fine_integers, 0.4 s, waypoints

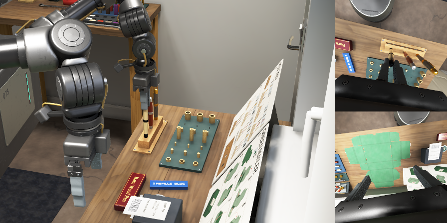R 458 -425 383, 0 0 -100, 0 100 0, 110. L 439 278 162, 0 0 -100, 12 99 0, 13. Base. Camera 726 -1231 1022, -12 86 -50, 99 14 1
45799,-42490,38288,10,31395,-39,11000,43935,27789,16249,1908,31330,-1,1258,0,0,0

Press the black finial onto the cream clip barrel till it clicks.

45789,-42489,38286,12,31394,-37,11000,43734,27694,15959,1901,31259,-73,0,-8,-1,0
